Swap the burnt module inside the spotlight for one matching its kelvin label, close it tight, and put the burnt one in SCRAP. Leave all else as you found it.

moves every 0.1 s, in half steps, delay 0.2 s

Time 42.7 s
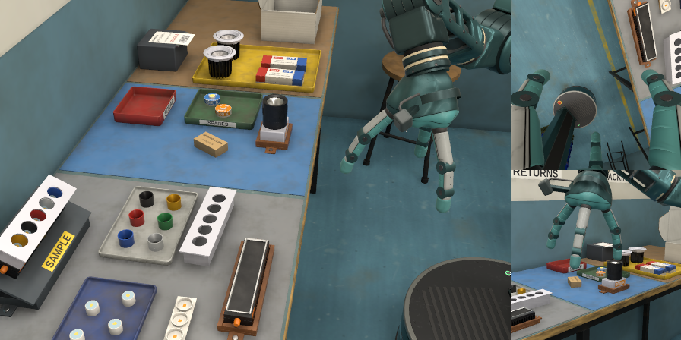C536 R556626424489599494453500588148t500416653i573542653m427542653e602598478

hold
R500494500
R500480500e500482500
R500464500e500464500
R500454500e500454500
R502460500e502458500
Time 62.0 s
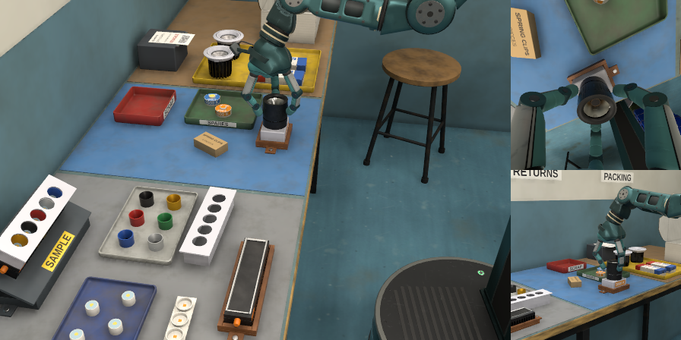C536 R512661536511599505591488540058t500462652i532519652m467519652e586600525

R500500500500500500500t500521492i473484487m528484486
Rt500528488i466480480m535480480
hold
R500498500500494500500t500527488
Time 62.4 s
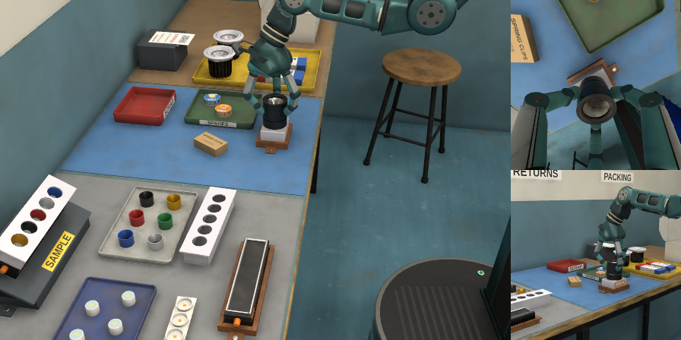C536 R512661536511599504593488536050t500466652i528516652m471517652e586600525

R502498500500486500500
R502498498500464500500
R502498498500440500500
R502498498500418498500
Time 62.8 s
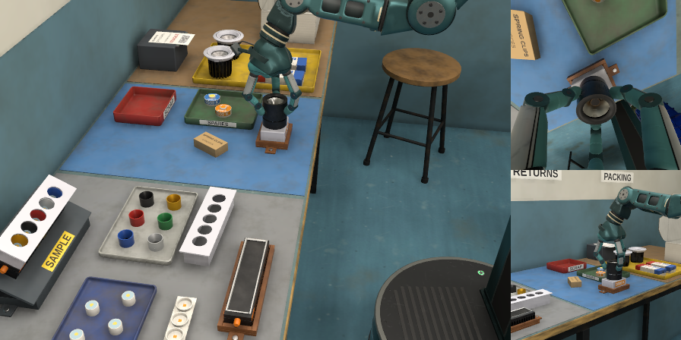C536 R512661536511599504591488540049t500467651i528516651m471517652e586600525

R502498500500402498500
R502498500500396500500
R502498500500394500500
R502498500500394500500
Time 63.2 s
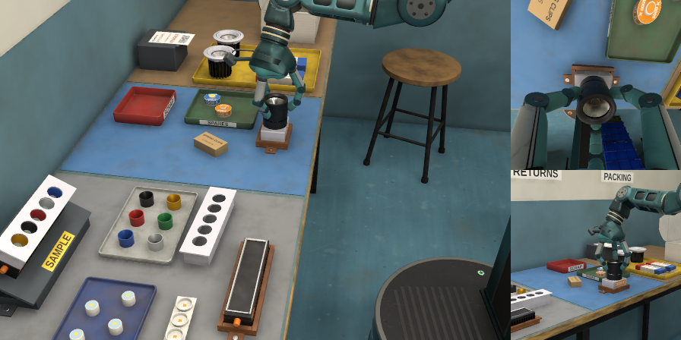C536 R512661536506599511549488586049t500467651i528516651m471517652e582597527

R502498500500394500500
R502498500500394500500
R500498500502394498500
R500498500502394498500
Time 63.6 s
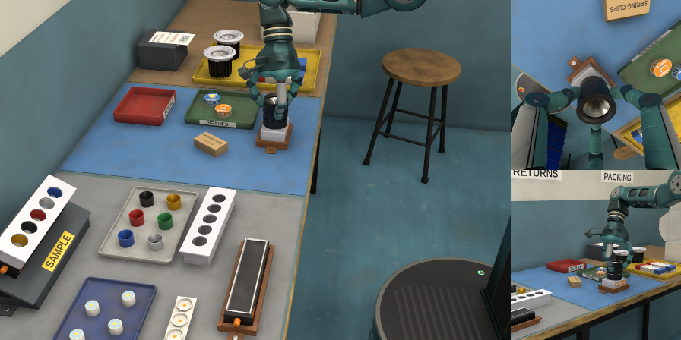C536 R513661536496599511475488596049t500467651i528516651m471517652e574590529

R500498500500392500500
R500498502500392500500
R500498502500394500500
R500498502500394500500
